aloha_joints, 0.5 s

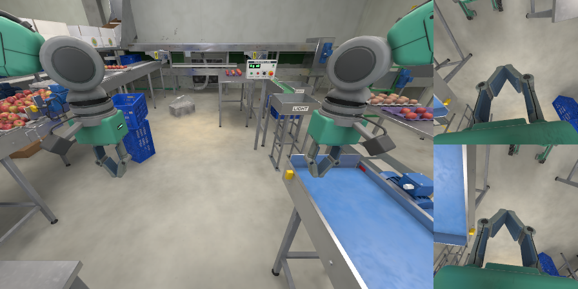R joints 156 22 30 115 -36 -58 43, 426 -221 1184, 0 0 -100, 1 100 0, 0. L joints 143 35 48 114 -52 -71 57, 425 218 1185, 0 0 -100, 1 100 0, 0. Torso joints 403. Base. Head 0 31. Camera 134 0 1430, 86 0 -52, 0 -100 0
[2.504, 0.609, 0.846, 1.997, -0.915, -1.242, 0.990, 0.00, 2.720, 0.384, 0.521, 2.000, -0.628, -1.016, 0.747, 0.00, 0.403, 0.000, 0.000, 0.000, 0.001, 0.539]

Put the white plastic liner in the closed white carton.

[2.506, 0.609, 0.846, 2.000, -0.915, -1.242, 0.992, 0.00, 2.723, 0.385, 0.521, 2.003, -0.628, -1.015, 0.748, 0.00, 0.403, 0.144, 0.003, 0.024, 0.001, 0.540]
